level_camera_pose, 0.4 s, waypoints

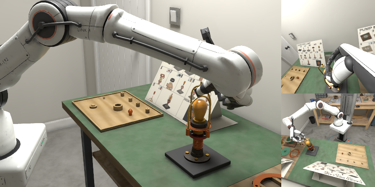R 186 311 849, -42 59 69, 86 3 51, 0, tips 25 56 155, 27 75 157, 9 64 89, -14 61 79, -31 59 72. Camera 554, 0 35 94, 100 1 0
R546578462458559569586503551000t500500500i500500500m500500500r500500500l500500500

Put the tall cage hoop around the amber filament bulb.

R546579462458559569586503551000t501505497i500495497l501500500
